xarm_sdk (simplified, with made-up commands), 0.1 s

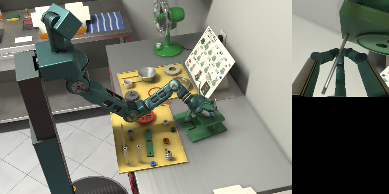R 719 -172 144, 81 -23 -54, 30 95 4, 0, tips 0 -10 154, 7 4 154, -3 2 151. Base. Camera -1 -1308 1356, 23 73 -64, 94 -33 -4
arm.set_servo_cartesian([719.4, -171.8, 144.4, 175.3, 57.4, 158.5])
arm.set_gripper_position(0)
arm.move_thumb(0.0, -9.6, 153.6)
arm.move_index(6.6, 3.8, 154.0)
arm.move_middle(-3.0, 1.8, 151.4)
base.move(0.0, 0.0, 0.0)

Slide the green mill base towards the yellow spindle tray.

arm.set_servo_cartesian([701.7, -159.9, 158.1, 175.8, 57.9, 159.0])
arm.set_gripper_position(238)
arm.move_thumb(0.0, 21.0, 132.2)
arm.move_index(-29.5, -17.3, 119.7)
arm.move_middle(27.6, -15.9, 122.1)
